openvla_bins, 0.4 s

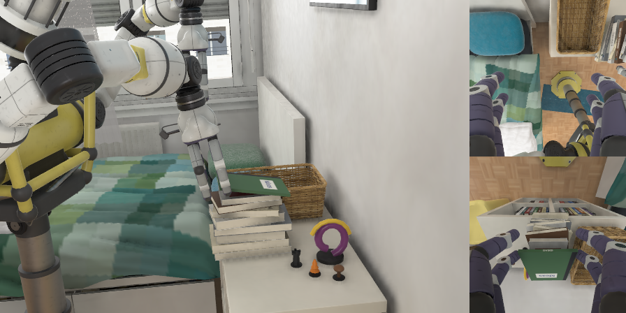R -62 74 1539, 25 92 31, -12 -29 95, 134, tips 29 -80 235, 29 80 235, -29 83 234, -29 -83 234. L -140 -245 1892, 6 95 30, 6 30 -95, 202, tips 29 117 235, 29 -117 234, -29 -117 234, -29 117 234. Camera 763, -6 -95 -30

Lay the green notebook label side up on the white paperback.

127 149 134 128 128 128 189 128 117 128 128 139 128 128 137 131 128 119 131 128 128 128 128 128 128 255 128 128 128 128 128 128 128 128 128 128 128 128
